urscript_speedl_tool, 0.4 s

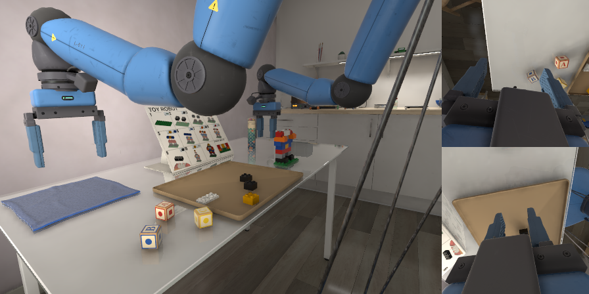R 174 129 923, 0 100 0, 79 0 -61, 41. L -290 94 453, 0 100 0, 71 0 70, 94. Base. Camera 276, 0 19 98, 100 3 0

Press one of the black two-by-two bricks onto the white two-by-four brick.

speedl(in_tool([-0.203, 0.007, 0.099, 0.00, 0.01, -0.05]), a=5) # right
rq_move(143) # right
speedl(in_tool([0.000, 0.000, 0.000, 0.00, 0.00, 0.00]), a=5) # left
rq_move(0) # left
set_base([0.000, 0.000, 0.000])
